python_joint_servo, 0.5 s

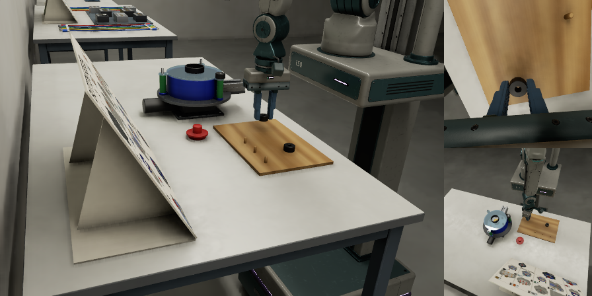R joints -22 38 -9 141 76 6 38, 360 73 46, 0 0 -100, 99 -16 0, 25. Torso joints 613. Base. Camera 897 982 431, -38 -82 -42, -92 40 4
arm.servo_j([-0.376, 0.671, -0.149, 2.455, 1.327, 0.098, 0.669])
arm.gripper.move(0.025)
torso.move(0.613)
base.move(0.000, 0.000, 0.000)

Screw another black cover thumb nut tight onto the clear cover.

arm.servo_j([-0.452, 0.471, -0.450, 2.469, 0.685, 0.311, 0.322])
arm.gripper.move(0.000)
